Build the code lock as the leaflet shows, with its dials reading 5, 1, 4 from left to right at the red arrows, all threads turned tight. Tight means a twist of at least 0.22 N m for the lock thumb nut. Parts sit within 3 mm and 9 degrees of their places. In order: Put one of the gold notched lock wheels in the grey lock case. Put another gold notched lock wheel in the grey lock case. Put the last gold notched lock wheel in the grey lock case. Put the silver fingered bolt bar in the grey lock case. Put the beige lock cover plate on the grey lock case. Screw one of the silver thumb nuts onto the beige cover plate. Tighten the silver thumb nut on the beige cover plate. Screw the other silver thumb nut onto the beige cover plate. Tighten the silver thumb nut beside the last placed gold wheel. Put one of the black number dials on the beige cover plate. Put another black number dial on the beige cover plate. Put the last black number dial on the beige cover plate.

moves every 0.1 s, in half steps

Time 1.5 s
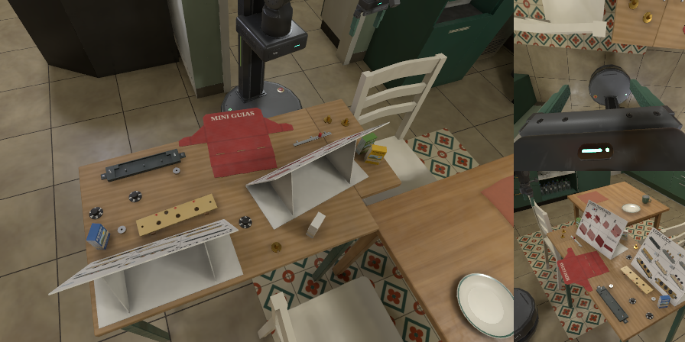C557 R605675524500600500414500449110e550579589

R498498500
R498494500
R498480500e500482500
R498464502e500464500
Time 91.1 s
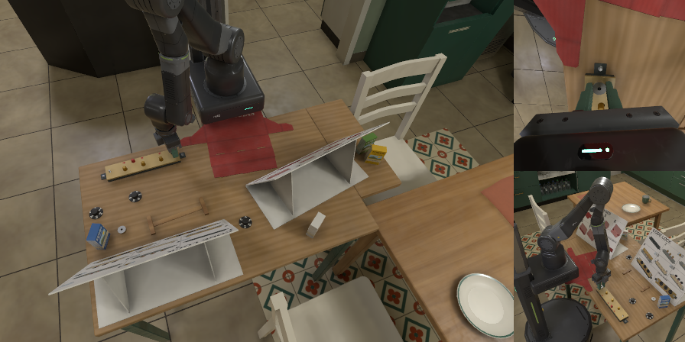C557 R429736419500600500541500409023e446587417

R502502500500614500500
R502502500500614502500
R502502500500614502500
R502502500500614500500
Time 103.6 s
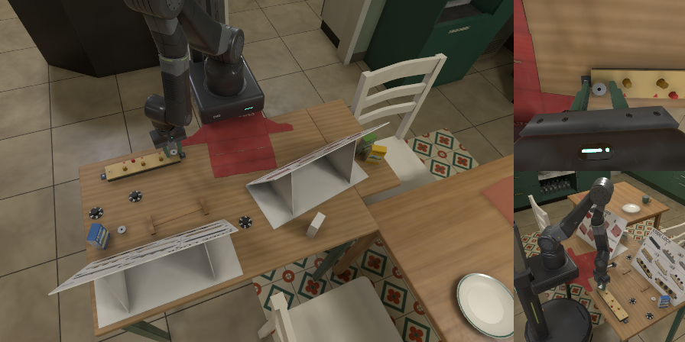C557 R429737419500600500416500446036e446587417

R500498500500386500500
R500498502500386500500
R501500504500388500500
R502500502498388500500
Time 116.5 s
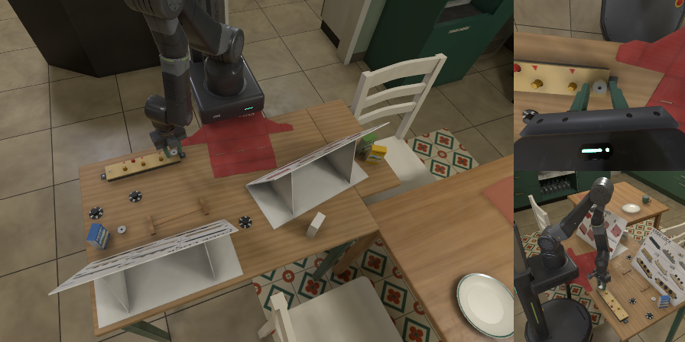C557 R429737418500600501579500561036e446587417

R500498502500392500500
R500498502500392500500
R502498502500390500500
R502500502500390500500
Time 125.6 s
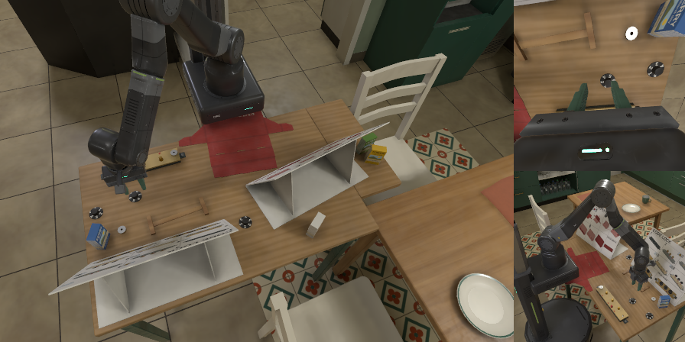C557 R408720369500600501409500459042e445589415

R479490449500422500500
R479490449498422500500
R479492449498422500500
R479490449498420500500
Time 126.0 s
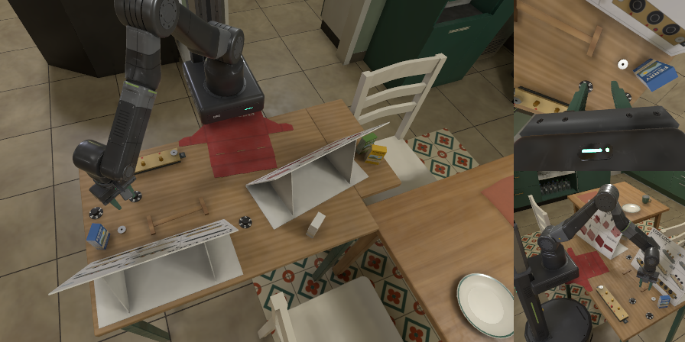C557 R403719358500600500446500416042e443594411

R479492449500420500500
R479498451500422500500
R482514455500428500500
R486544470498450500500
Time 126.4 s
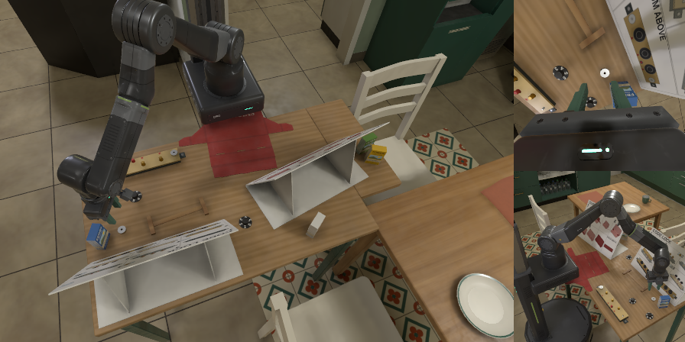C557 R399719347500600501500501400042e440602405

R493570485498476500500
R497566496498492500500
R500544500
R503518504
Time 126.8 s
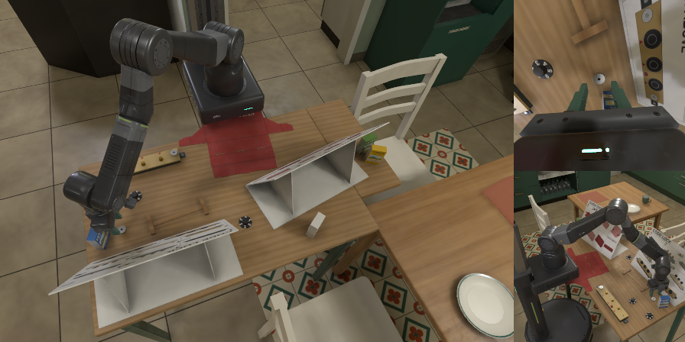C557 R397731345500600500512500401042e438610400

R503504504
hold
R500498502
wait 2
R500510502
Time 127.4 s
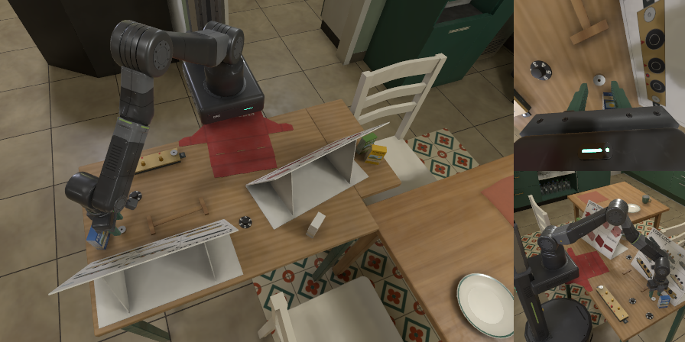C557 R398733345500600500511500401042e438611400

R501522504
R501532504
R500532502
R502528502
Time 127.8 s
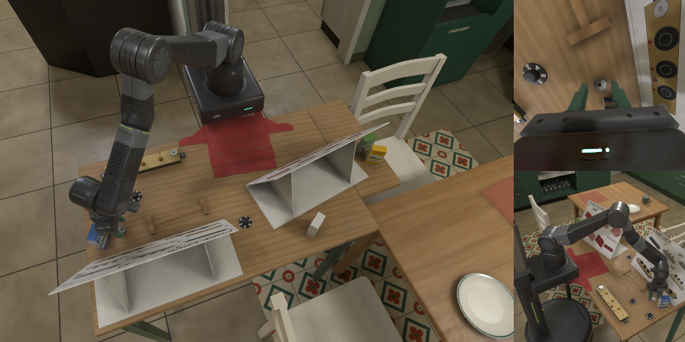C557 R397739345500600500511500401042e437615398

R502518502
R500508502
R500502502
hold
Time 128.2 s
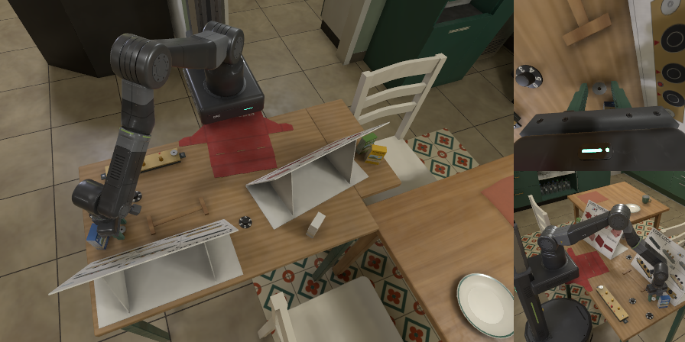C557 R397742345500600500511500401042e437617397

R502498502500500500460
R500498502500500500460
R500498502500500500460
hold
R500498502500500500475
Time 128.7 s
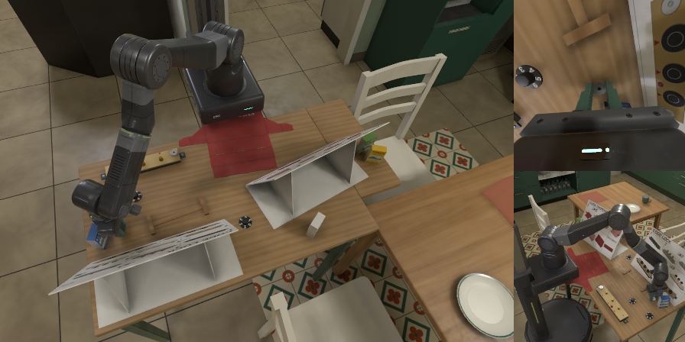C557 R397742345500600500511500401023e437617397

hold
R501496504
R503488504
R502478502
R502466502
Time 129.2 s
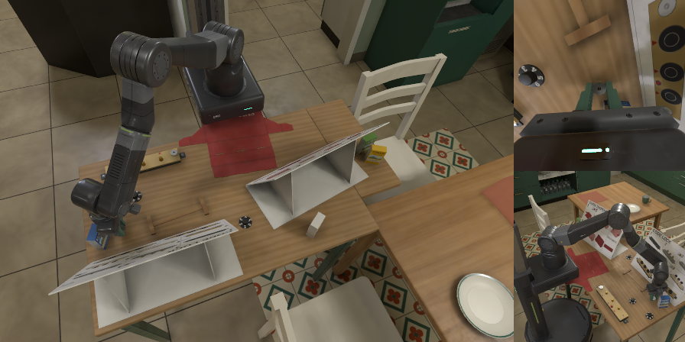C557 R398741345500600500511500401023e437615397

R500460502
R500464502
R500476502
R500486502
